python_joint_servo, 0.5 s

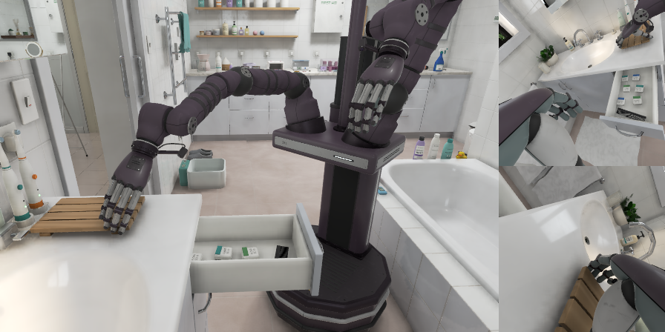R joints -1 76 27 38 -54 34 -26, 897 -106 151, 27 -27 -92, 70 71 0, 114, tips 14 -37 129, 21 121 133, 4 122 133, -13 119 132, -29 117 115. L joints 8 -15 12 131 -33 30 22, 470 289 373, 0 0 -100, -100 0 0, 114, tips 15 24 137, 21 -109 141, 4 -109 141, -13 -110 136, -28 -111 118. Torso joints 512. Camera 1196 576 564, -68 -62 -39, -67 74 0
right.servo_j([-0.012, 1.332, 0.466, 0.669, -0.934, 0.601, -0.447])
right.gripper.move(0.114)
right.move_thumb(0.014, -0.037, 0.129)
right.move_index(0.021, 0.121, 0.133)
right.move_middle(0.004, 0.122, 0.133)
right.move_ring(-0.013, 0.119, 0.132)
right.move_little(-0.029, 0.117, 0.115)
left.servo_j([0.148, -0.257, 0.218, 2.288, -0.568, 0.525, 0.375])
left.gripper.move(0.114)
left.move_thumb(0.015, 0.024, 0.137)
left.move_index(0.021, -0.109, 0.141)
left.move_middle(0.004, -0.109, 0.141)
left.move_ring(-0.013, -0.110, 0.136)
left.move_little(-0.028, -0.111, 0.118)
torso.move(0.512)

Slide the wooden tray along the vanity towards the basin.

right.servo_j([-0.174, 1.105, 0.106, 1.178, -0.982, 0.314, 0.000])
right.move_thumb(0.017, -0.027, 0.134)
right.move_index(0.021, 0.107, 0.138)
right.move_middle(0.004, 0.111, 0.137)
right.move_ring(-0.012, 0.114, 0.133)
right.move_little(-0.029, 0.113, 0.117)
